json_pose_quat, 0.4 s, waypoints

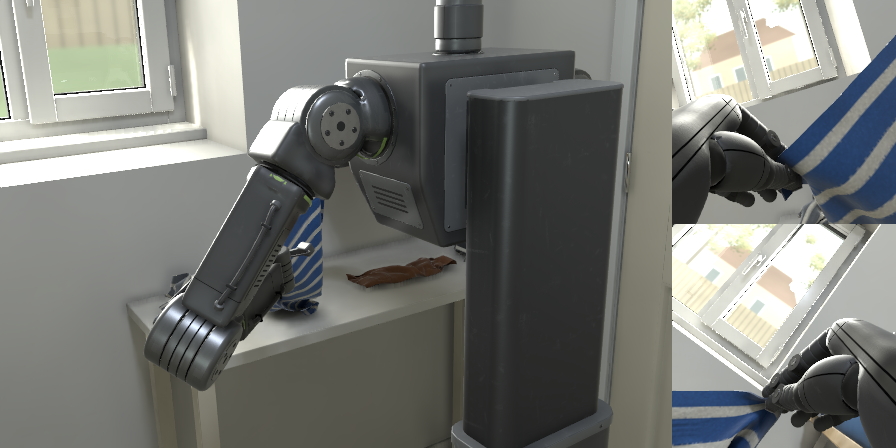R 491 -46 1122, 78 25 -57, 56 12 82, 0, tips 13 38 105, 19 43 106, 3 42 105, -11 38 102, -23 39 91. L 472 141 993, 74 -34 -58, -66 -27 -70, 0, tips 11 -37 105, 19 -43 106, 2 -39 106, -10 -38 102, -24 -40 92. Base. Camera -701 672 1420, 81 -51 -29, -54 -84 -3
{"right": {"position": [0.491, -0.046, 1.122], "rotation": [0.262, 0.543, 0.700, 0.383], "gripper": 0.000, "thumb": [0.013, 0.038, 0.105], "index": [0.019, 0.043, 0.106], "middle": [0.003, 0.042, 0.105], "ring": [-0.011, 0.038, 0.102], "little": [-0.023, 0.039, 0.091]}, "left": {"position": [0.472, 0.141, 0.993], "rotation": [0.137, -0.664, 0.590, -0.439], "gripper": 0.000, "thumb": [0.011, -0.037, 0.105], "index": [0.019, -0.043, 0.106], "middle": [0.002, -0.039, 0.106], "ring": [-0.010, -0.038, 0.102], "little": [-0.024, -0.040, 0.092]}, "base": [0.000, 0.000, 0.000]}

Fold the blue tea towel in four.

{"right": {"position": [0.492, -0.070, 1.136], "rotation": [0.272, 0.531, 0.688, 0.412], "thumb": [0.015, 0.064, 0.094], "index": [0.016, 0.030, 0.100], "middle": [0.004, 0.036, 0.102]}, "left": {"position": [0.479, 0.135, 1.046], "rotation": [0.215, -0.622, 0.614, -0.436], "thumb": [0.016, -0.062, 0.095], "index": [0.016, -0.029, 0.100], "middle": [0.004, -0.032, 0.102]}}
